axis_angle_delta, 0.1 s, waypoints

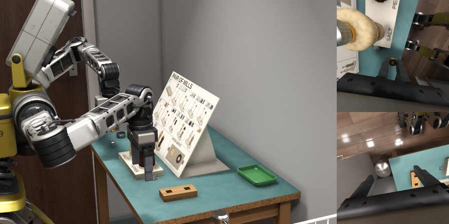R 301 -379 164, 0 0 -100, 0 100 0, 110. L 337 102 120, 0 0 -100, -100 1 0, 20. Base. Camera -79 -1690 773, 32 90 -31, 94 -34 -2

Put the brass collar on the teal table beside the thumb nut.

right position: 0.0 0.0 0.0
left position: 0.7 5.7 -6.9; rotation: 0.01 0.00 -1.00 14.1; gripper: 1.0
base: 0.0 0.0 0.0
